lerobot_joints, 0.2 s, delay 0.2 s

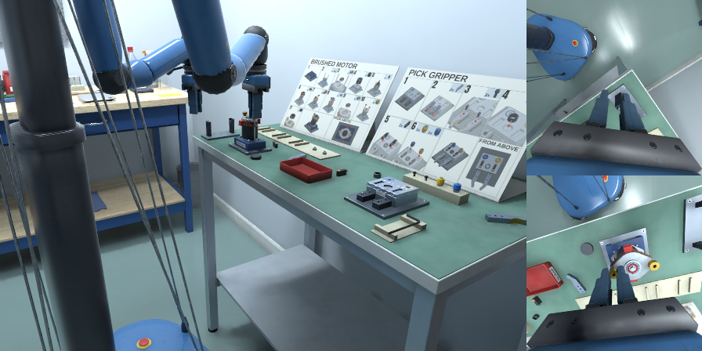R joints -32 20 88 0 -109 47, 483 33 122, 0 0 -100, 26 96 0, 15. L joints 11 0 112 0 -112 -69, 421 279 106, 0 0 -100, 85 53 0, 23. Torso joints 843. Base. Camera -318 -892 380, 63 69 -36, 74 -67 1
{"right_j1.pos": -31.8, "right_j2.pos": 20.3, "right_j3.pos": 88.2, "right_j4.pos": -0.2, "right_j5.pos": -108.5, "right_j6.pos": 47.0, "right_grip.pos": 15, "left_j1.pos": 10.6, "left_j2.pos": 0.0, "left_j3.pos": 111.9, "left_j4.pos": 0.1, "left_j5.pos": -111.8, "left_j6.pos": -68.7, "left_grip.pos": 25, "t1.pos": 843.4, "forward.pos": 0.0, "left.pos": 0.0, "turn_left.pos": 0.0}

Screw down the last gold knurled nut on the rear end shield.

{"right_j1.pos": -31.7, "right_j2.pos": 20.3, "right_j3.pos": 88.3, "right_j4.pos": 0.2, "right_j5.pos": -108.4, "right_j6.pos": 101.7, "right_grip.pos": 8, "left_j1.pos": 10.7, "left_j2.pos": 0.1, "left_j3.pos": 111.8, "left_j4.pos": 0.1, "left_j5.pos": -111.7, "left_j6.pos": -68.8, "left_grip.pos": 25, "t1.pos": 843.5, "forward.pos": -0.2, "left.pos": -0.2, "turn_left.pos": 0.0}
